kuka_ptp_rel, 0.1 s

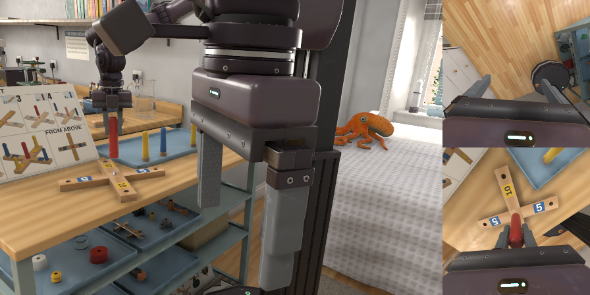R joints 46 63 -68 106 -77 -23 -139, 391 -292 164, 0 0 -100, -100 9 0, 26. L joints -14 107 -11 100 -63 12 103, 375 520 284, 0 1 -100, 0 -100 -1, 110. Torso joints 860. Base. Camera 487 731 419, -39 -87 -29, -92 39 6

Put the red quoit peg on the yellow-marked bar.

R: PTP_REL {A1 -0.34, A2 -0.82, A3 -0.35, A4 -0.85, A5 0.72, A6 -0.43, A7 -1.43}
R: GRIP(0.4)
